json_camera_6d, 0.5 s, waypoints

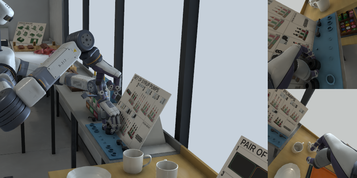R -89 24 1281, -4 97 26, 93 -6 36, 11, tips 15 28 124, 15 65 125, 7 43 74, -10 40 66, -22 39 59. L -117 195 1749, -4 97 25, -78 -18 60, 33, tips 15 -22 124, 24 -70 126, 6 -71 125, -10 -41 58, -22 -41 53. Base. Camera 659, 4 -97 -25
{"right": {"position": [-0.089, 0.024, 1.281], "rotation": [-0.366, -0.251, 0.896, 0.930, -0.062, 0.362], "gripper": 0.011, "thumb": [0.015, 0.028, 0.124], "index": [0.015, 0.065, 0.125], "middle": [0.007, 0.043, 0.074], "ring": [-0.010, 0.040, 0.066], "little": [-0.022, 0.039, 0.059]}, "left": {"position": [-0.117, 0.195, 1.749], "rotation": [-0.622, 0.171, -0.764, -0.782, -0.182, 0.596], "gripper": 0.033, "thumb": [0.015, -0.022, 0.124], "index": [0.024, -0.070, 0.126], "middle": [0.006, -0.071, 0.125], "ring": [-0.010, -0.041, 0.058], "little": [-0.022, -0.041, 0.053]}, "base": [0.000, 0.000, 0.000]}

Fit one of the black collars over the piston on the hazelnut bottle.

{"right": {"position": [-0.089, 0.024, 1.281], "rotation": [-0.366, -0.251, 0.896, 0.930, -0.062, 0.362], "gripper": 0.012, "thumb": [0.015, 0.027, 0.124], "index": [0.015, 0.065, 0.125], "middle": [0.007, 0.044, 0.074], "ring": [-0.010, 0.040, 0.066], "little": [-0.021, 0.039, 0.060]}, "left": {"position": [-0.129, 0.135, 1.753], "rotation": [-0.562, 0.184, -0.806, -0.826, -0.168, 0.537], "gripper": 0.018, "thumb": [0.016, -0.037, 0.121], "index": [0.023, -0.062, 0.124], "middle": [0.006, -0.063, 0.123], "ring": [-0.010, -0.042, 0.056], "little": [-0.021, -0.041, 0.052]}, "base": [0.000, 0.000, 0.000]}
